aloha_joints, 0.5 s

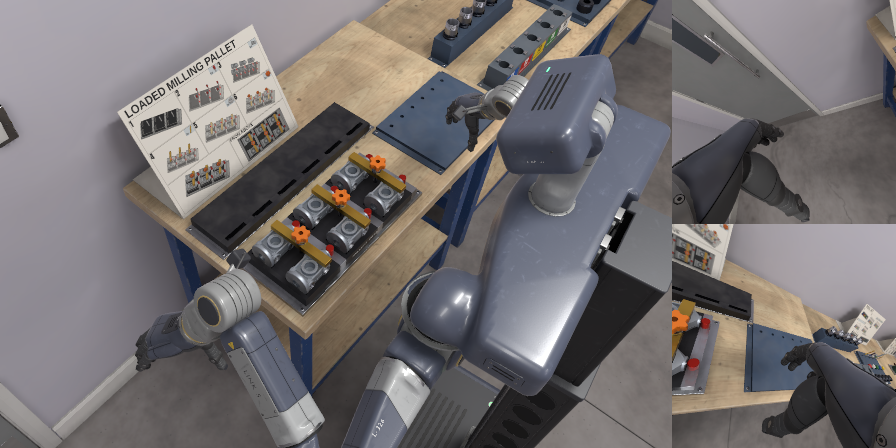R joints 106 42 -67 138 37 -107 31, 306 -391 159, 0 0 -100, 81 -58 0, 80, tips 15 -1 124, 24 94 125, 6 94 126, -10 40 66, -21 39 59. L joints 86 86 -60 107 71 -98 31, 403 438 272, -13 7 -99, -93 -35 10, 96, tips 15 12 123, 21 -106 124, 4 -106 125, -13 -107 122, -28 -104 102. Torso joints 614. Base. Camera -4 662 1215, 31 -50 -81, -83 -56 3
[1.509, 1.510, -1.041, 1.860, 1.247, -1.709, 0.533, 1.00, 0.015, 0.012, 0.123, 0.021, -0.106, 0.124, 0.004, -0.106, 0.125, -0.013, -0.107, 0.122, -0.028, -0.104, 0.102, 1.846, 0.736, -1.178, 2.412, 0.639, -1.864, 0.548, 0.84, 0.015, -0.001, 0.124, 0.024, 0.094, 0.125, 0.006, 0.094, 0.126, -0.010, 0.040, 0.066, -0.021, 0.039, 0.059, 0.614, 0.000, 0.000, 0.000]

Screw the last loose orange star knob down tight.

[1.510, 1.509, -1.042, 1.861, 1.246, -1.709, 0.533, 1.00, 0.015, 0.012, 0.123, 0.021, -0.106, 0.124, 0.004, -0.106, 0.125, -0.013, -0.107, 0.122, -0.028, -0.104, 0.102, 1.864, 0.499, -0.724, 2.316, 0.737, -1.956, -0.058, 0.84, 0.015, -0.001, 0.124, 0.024, 0.094, 0.125, 0.006, 0.094, 0.126, -0.010, 0.041, 0.066, -0.021, 0.039, 0.059, 0.614, 0.000, 0.000, 0.000]
